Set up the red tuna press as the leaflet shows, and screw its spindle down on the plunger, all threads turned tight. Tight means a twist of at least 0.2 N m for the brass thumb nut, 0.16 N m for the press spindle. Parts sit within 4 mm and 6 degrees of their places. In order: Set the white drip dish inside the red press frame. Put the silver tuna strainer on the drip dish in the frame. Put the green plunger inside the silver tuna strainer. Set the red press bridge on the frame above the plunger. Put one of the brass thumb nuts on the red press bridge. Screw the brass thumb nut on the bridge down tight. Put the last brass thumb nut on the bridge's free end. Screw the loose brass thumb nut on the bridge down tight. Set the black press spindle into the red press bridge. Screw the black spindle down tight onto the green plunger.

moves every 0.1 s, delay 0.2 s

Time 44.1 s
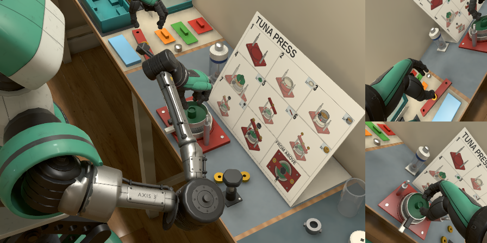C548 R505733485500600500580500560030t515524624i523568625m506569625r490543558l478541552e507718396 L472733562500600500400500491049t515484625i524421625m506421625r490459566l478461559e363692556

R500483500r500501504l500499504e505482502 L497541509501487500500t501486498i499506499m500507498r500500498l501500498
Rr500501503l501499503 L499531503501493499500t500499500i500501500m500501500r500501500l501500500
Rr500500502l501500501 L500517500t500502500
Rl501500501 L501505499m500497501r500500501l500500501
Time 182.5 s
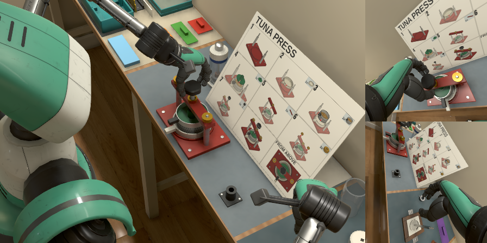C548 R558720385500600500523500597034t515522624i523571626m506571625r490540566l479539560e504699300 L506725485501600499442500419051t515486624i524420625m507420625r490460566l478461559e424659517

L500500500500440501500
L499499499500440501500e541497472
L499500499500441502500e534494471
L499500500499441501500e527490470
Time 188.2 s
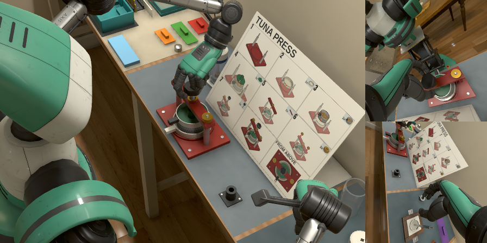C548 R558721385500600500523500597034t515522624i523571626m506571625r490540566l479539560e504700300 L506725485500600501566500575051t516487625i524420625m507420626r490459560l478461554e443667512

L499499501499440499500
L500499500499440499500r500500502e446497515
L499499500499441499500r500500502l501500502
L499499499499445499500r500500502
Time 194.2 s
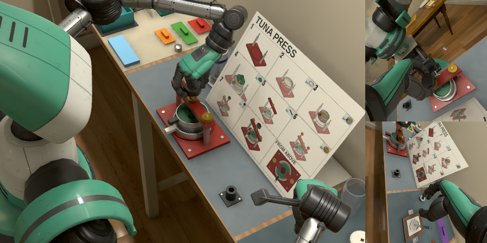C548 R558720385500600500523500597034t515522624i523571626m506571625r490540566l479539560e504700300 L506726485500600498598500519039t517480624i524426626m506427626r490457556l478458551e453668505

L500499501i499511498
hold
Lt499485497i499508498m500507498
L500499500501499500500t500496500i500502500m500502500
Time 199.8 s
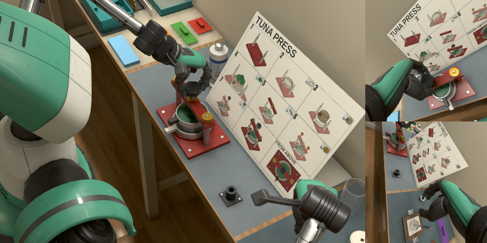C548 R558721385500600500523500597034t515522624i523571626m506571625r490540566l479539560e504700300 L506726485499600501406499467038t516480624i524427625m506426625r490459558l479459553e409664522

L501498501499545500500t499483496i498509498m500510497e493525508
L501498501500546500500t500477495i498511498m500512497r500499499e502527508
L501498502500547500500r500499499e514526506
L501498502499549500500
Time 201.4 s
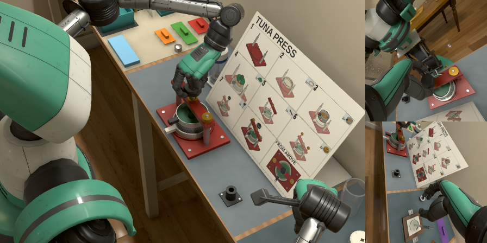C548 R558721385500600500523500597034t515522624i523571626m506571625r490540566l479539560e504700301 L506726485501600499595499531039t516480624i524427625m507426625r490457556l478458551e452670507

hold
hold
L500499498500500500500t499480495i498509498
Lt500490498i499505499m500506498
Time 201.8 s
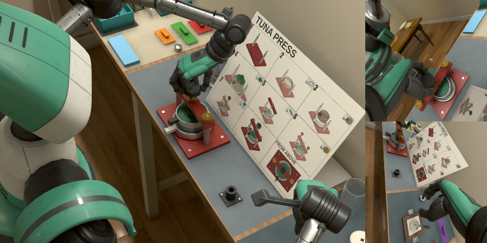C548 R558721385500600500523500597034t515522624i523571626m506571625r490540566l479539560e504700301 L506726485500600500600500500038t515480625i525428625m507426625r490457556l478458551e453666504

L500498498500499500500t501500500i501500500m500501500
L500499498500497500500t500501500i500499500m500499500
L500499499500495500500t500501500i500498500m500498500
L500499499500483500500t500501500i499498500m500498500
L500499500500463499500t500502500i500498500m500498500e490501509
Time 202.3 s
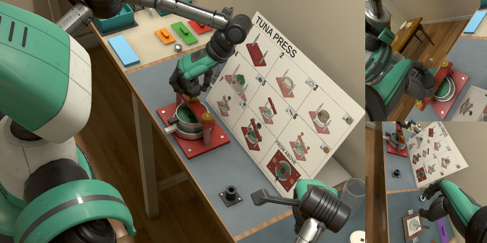C548 R558721385500600500523500597034t515522624i523571626m506571625r490540566l479539560e504700301 L506726485500600500600500503042t515482625i525426626m507424626r490457556l478458551e453667504

L500500501500449499500t500505500i499495500m500496500r500500503l500501503
L499499501499444500500t500504500m499497500r500501503e477501519
L499500501499443500500t500502500r500502507l501502506
L499499500499444500500i499500500r500501504l500501503e460511528
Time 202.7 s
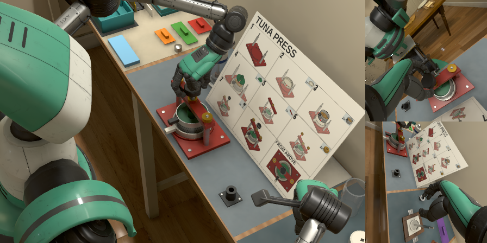C548 R558721385500600500523500597034t515522624i523571626m506571625r490540566l479539560e504700300 L506726485500600501583499555050t515486625i524421626m507421626r490458557l478459553e447668509

L499499500499444500500r500500504l500500503
L499499501499443499500r500500502l500500502
L499499500499443499500r500500502
L499499500499443499500r500500502
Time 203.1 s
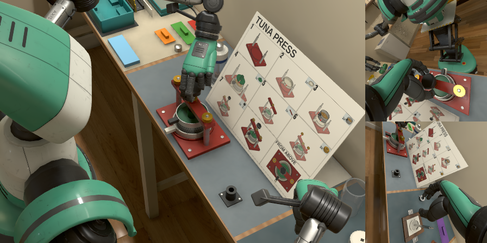C548 R558720385500600500523500597034t515522624i523571626m506571625r490540566l479539560e504700300 L506726485499600501515499599052t515487625i523420626m506420626r490459563l478460557e429671520

L499500500499445499500i501500500l501500501e453496507
L499500500499448499500r500501501
L500499499500452499500e470487498
L500499499500456499500l500501501
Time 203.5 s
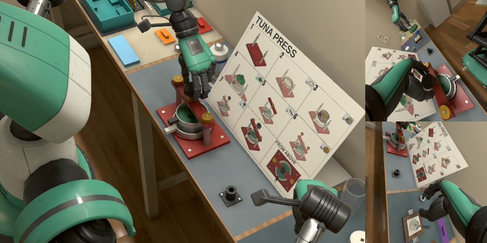C548 R558721385500600500523500597034t515522624i523571626m506571625r490540566l479539560e504700301 L506726485499600500438499578052t515487625i524420626m506420626r490459565l479460559e410670524

L499499499499459500500e487489496
L499500499499459500500e495498499
L500500500500458500500e504503501
L501500500500456500500e514505502
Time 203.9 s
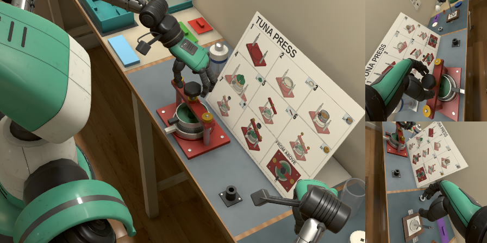C548 R558721385500600500523500597034t515522624i523571626m506571625r490540566l479539560e504700301 L505726485499600500403499526052t515487625i524420626m506420626r490460566l479461560e404666522

L501500500500452500500e526500499
L501500500500447500500
L501499500500444500500
L500499500501444500500e551475478
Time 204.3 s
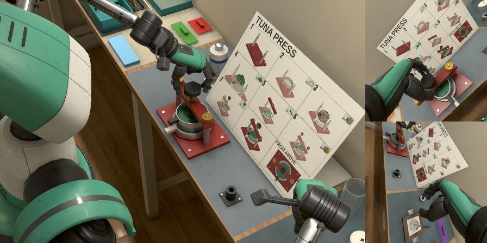C548 R558721385500600500523500597034t515522624i523571626m506571625r490540566l479539560e504700301 L506726485500600499409500459052t515487625i524420626m506420626r490460566l479461560e414665522

L500500500501462501500
L500500500501484501500
hold
hold
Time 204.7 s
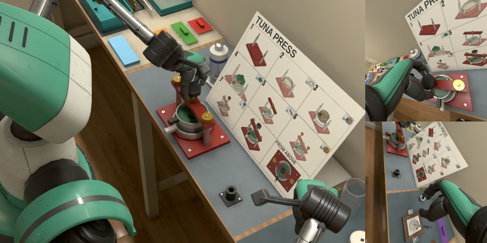C548 R558721384500600500523500597034t515522624i523571626m506571625r490540566l479539560e504700301 L506726485500600500451500413052t515487625i524420626m506420626r490460566l479461560e428658515

hold
hold
Lt500495500i500505500m500505500
L500500500500501500500t500490500i500510500m500511500
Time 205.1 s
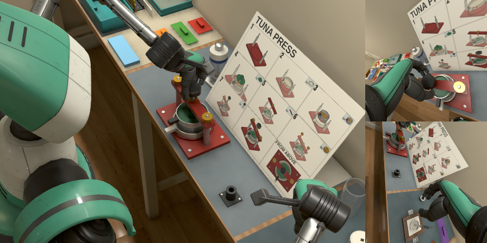C548 R558721385500600500523500597034t515522624i523571626m506571625r490540566l479539560e504700301 L506726485500600500452500412052t515487625i524420626m506420626r490460566l479461560e428658515

L499500500500503500500t500495499i499502499m500503499
L499500500500508500500t501485497i499506499m500506498r500499498l500499498
L499499500499525500500t502472492i498512497m500512495r500500497l501500497
L500499500499542500500t502466489i498518496m500517494l501500497e461516517
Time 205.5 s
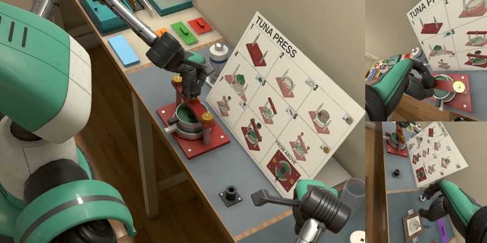C548 R558721385500600500523500597034t515522624i523571626m506571625r490540566l479539560e504700301 L506726485500600501449500414042t516482624i524425625m506425625r490460566l479461560e427659516

L500499500500550500500r500500497l501499497
L500499500500552499500t502466489i499518496m500517495r500500497l501500497
L500498500500551499500r500500497l500500498
L500498500500549499500t501466489r500500497l500500498e478517505
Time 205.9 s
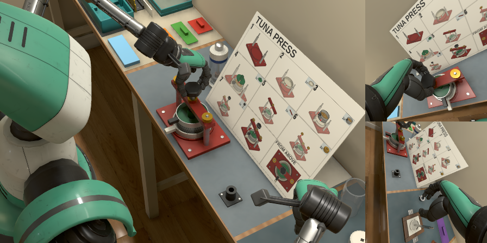C548 R558720385500600500523500597034t515522624i523571626m506571625r490540566l479539560e504700300 L506726485499600500409499458038t516479624i524426625m506426625r491460562l479460556e411668523

L500498500500547499500
L500498500500545499500r499499498l500499498
L501498500500547500500e512518504
L501498500500550500500
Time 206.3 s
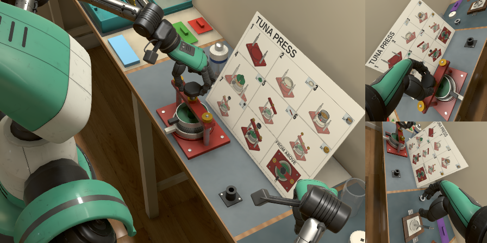C548 R558721385500600500523500597034t515522624i523571626m506571625r490540566l479539560e504700300 L505726485499600501404499528038t515480624i525427625m507426625r491460559l479460553e405674525

L501498500499546500500t503467489i497516496r500499499l500499499
L501498499499536500500
L501498499500528500500
L500498499500526500500t501468490m499515495r500499499l500499499
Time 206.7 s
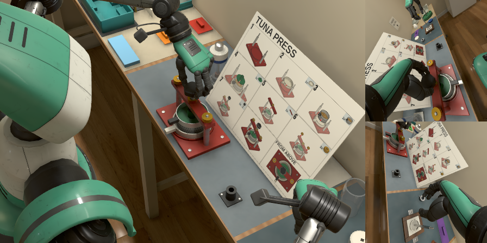C548 R558720385500600500523500597034t515522624i523571626m506571625r490540566l479539560e504700301 L505726485500600500442500581038t516480624i524427625m507426625r490459557l478459552e414679526

L500498499500525500500
L501498499500525500500
L501498499500523500500
L501498499500520500500
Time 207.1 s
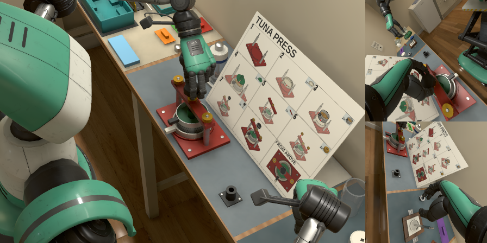C548 R558721385500600500523500597034t515522624i523571626m506571625r490540566l479539560e504700301 L505726485500600500476500597038t516480624i524427625m506426625r490458556l478458551e423681524

L501498499501518500500e518496494
L500498499501517500500
L500498499500516501500t499467489r500499500
L500498499500516501500
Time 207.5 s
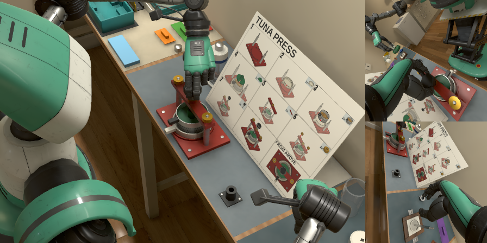C548 R558720385500600500523500597034t515522624i523571626m506571625r490540566l479539560e504700300 L506726485500600500505500600038t518480624i524427625m506427625r490458556l478458551e429680522

L500498499500517500500
L500498499501517500500
L500498499501514500500
L500498499500510500500t496467489i499517496
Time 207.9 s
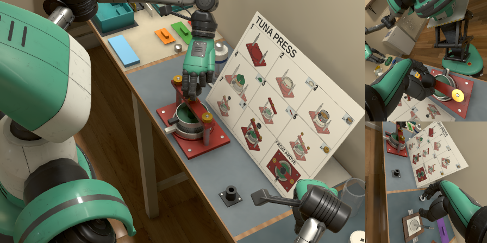C548 R558721385500600500523500597034t515522624i523571626m506571625r490540566l479539560e504700300 L506726485500600499528500596038t518480624i523427625m506427625r490457556l478458551e436681520

L500498499500507500500
L499499500500497500500
Lt494467489
hold
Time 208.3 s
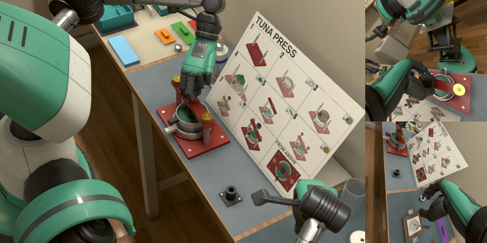C548 R558721385500600500523500597034t515522624i523571626m506571625r490540566l479539560e504700300 L506726485500600500539500592038t519480624i524427625m506427625r490457556l478458551e437681519

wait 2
Lt497481495i499509498m500509497
L500498499t500498500i500501500m500501500
Lt500501500i500499500m500499500
L500497500t500501500i500498500m500498500
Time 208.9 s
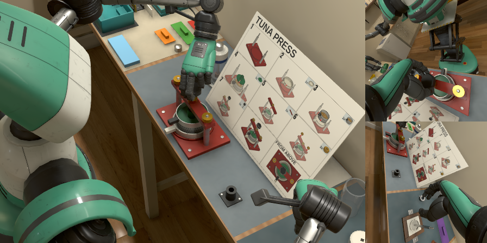C548 R558721385500600500523500597034t515522624i523571626m506571625r490540566l479539560e504700300 L506726485500600500534500594039t517480624i524426625m506426625r490457556l478458551e436681519

L498489501t499501500i500498500m500498500
L494480502t499502500i500498500m500498500
L483471508t499508500i500493500m500493500r500501502l500501501
L472466514t499507500r500501504l501502505e475488508
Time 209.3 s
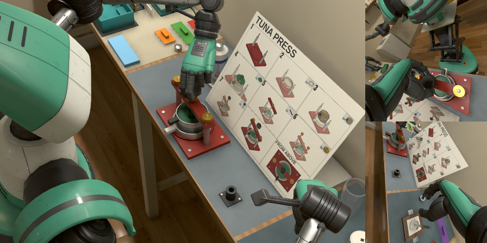C548 R558721385500600500523500597034t515522624i523571626m506571625r490540566l479539560e504700300 L505723485500600500535500594044t517483625i524424626m506424625r490457556l478458551e436680520

L466464518t499504500m501496500r500503505l500502504e470486509
L466467518t499501500r500502506l501502505
L472474515l500501504
L481483510t499500500r500499503l501500504
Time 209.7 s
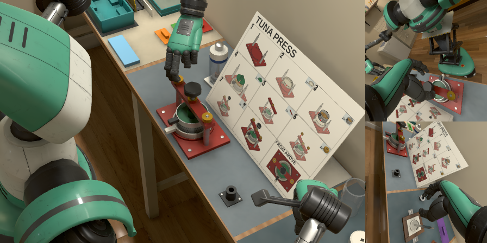C548 R558721385500600500523500597034t515522624i523571626m506571625r490540566l479539560e504700301 L494709491501600500535500594057t516489625i524418626m506418625r490460561l478460555e424675523

L490491505r500500502l500500502
Lr500500502
hold
hold
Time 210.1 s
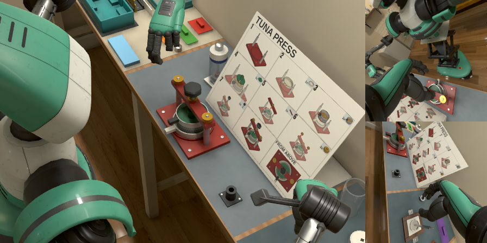C548 R558721385500600500523500597034t515522624i523571626m506571625r490540566l479539560e504700301 L486702495501600500535500594057t515490625i524417625m507418625r490460565l479461559e420675524

hold
hold
hold
hold
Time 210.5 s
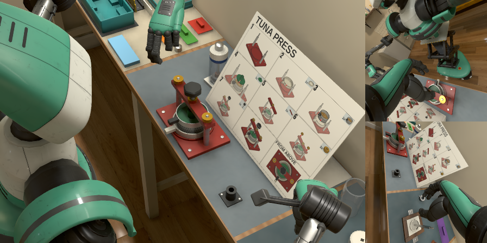C548 R558721385500600500523500597034t515522624i523571626m506571625r490540566l479539560e504700301 L487703495500600500535500594057t515490625i524417625m506418625r490460566l478461559e420675524

hold
hold
hold
hold
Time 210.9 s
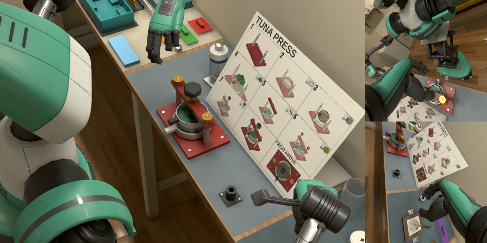C548 R558721385500600500523500597034t515522624i523571626m506571625r490540566l479539560e504700301 L487703495500600500535500594057t515490625i524417625m506418625r490460566l478461559e420675524

done
